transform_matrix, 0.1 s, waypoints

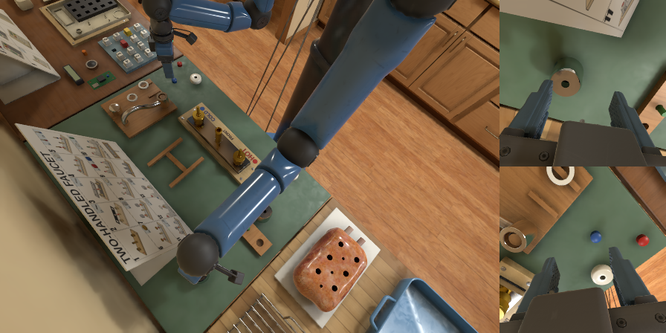R 389 -243 981, 0 0 -100, -36 -93 0, 62. L 554 391 974, -1 0 -100, -90 -43 1, 70. Base. Camera 555 446 1702, -30 -30 -91, -87 47 13
right matrix: 0.934 -0.358 -0.004 0.389 -0.358 -0.934 -0.001 -0.243 -0.003 0.002 -1.000 0.981; gripper: 0.062
left matrix: 0.429 -0.903 -0.007 0.554 -0.903 -0.429 -0.003 0.391 0.000 0.008 -1.000 0.974; gripper: 0.070
base: 0.000 0.000 0.000

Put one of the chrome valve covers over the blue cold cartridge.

right matrix: 0.933 -0.360 -0.003 0.389 -0.360 -0.933 -0.002 -0.243 -0.003 0.003 -1.000 0.981
left matrix: 0.558 -0.830 0.004 0.570 -0.830 -0.558 0.003 0.406 0.000 -0.005 -1.000 0.966
base: 0.001 0.000 0.000
